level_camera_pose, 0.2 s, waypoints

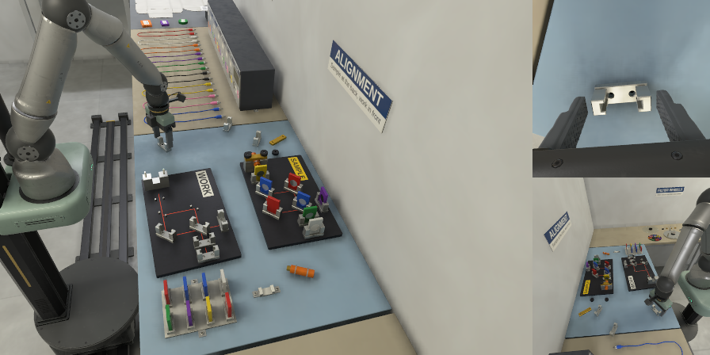R -316 830 1090, -1 100 0, 71 0 -71, 70. Base. Camera 869, 4 67 74, 100 -7 0
R421708522499600500571500429070 B500500500

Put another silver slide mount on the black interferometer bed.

R421710522
